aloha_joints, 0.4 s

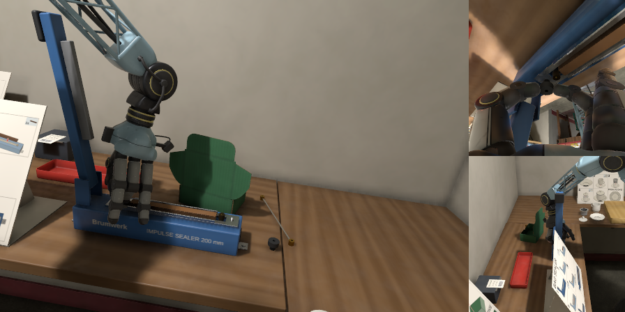R joints -36 46 -39 102 40 64 95, 653 129 85, -26 14 -95, -48 -88 1, 21, tips 0 -24 158, 30 104 173, 0 21 160, -30 94 176. Torso joints 475. Camera 201 -344 437, 87 36 -34, 43 -90 12
[-0.632, 0.797, -0.689, 1.777, 0.702, 1.119, 1.661, 0.14, 0.000, -0.024, 0.158, 0.030, 0.104, 0.173, 0.000, 0.021, 0.160, -0.030, 0.094, 0.176, 0.475]

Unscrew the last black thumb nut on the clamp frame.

[-0.628, 0.800, -0.688, 1.775, 0.705, 1.118, 1.662, 0.04, 0.000, -0.020, 0.156, 0.030, 0.106, 0.172, 0.000, 0.015, 0.158, -0.030, 0.094, 0.177, 0.475]
